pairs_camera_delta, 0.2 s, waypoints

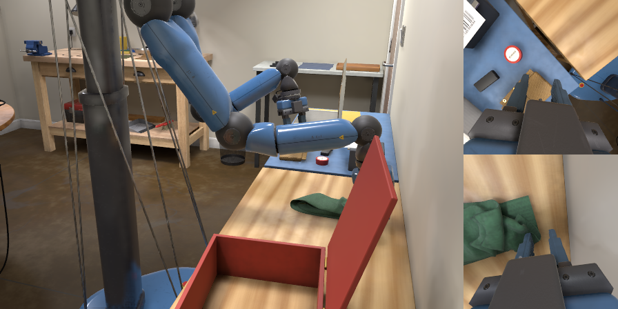R 375 152 1100, 23 94 26, 91 -12 -39, 30. L 223 -69 1482, 16 98 13, -94 19 -27, 43. Base. Camera 544, 0 -94 -34

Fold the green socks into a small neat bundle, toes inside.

R: position x=+8 y=-3 z=-3 rotation rx=+0.0 ry=+0.1 rz=-0.2 grip=+3 | base forward=+0 left=+0 turn_left=+0.0
